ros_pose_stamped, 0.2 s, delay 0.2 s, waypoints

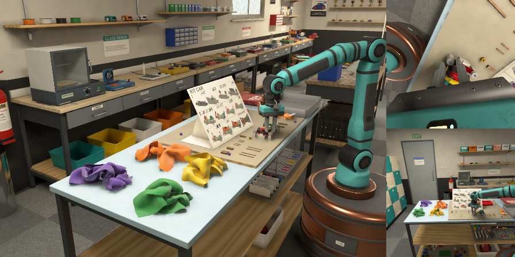R 610 98 67, 0 0 -100, 99 11 0, 26. Base. Camera 1181 1577 618, -12 -93 -33, -99 13 0
pose: {position: {x: 0.6097, y: 0.0983, z: 0.0669}, orientation: {x: 0.669, y: 0.743, z: 0.000, w: 0.000}}
gripper: {position: 0.0256}
base: {forward: 0.0000, left: 0.0000, turn_left: 0.000}

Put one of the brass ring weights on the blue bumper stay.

pose: {position: {x: 0.6044, y: 0.0608, z: 0.1032}, orientation: {x: 0.670, y: 0.743, z: 0.000, w: 0.000}}
base: {forward: -0.0001, left: -0.0003, turn_left: 0.000}
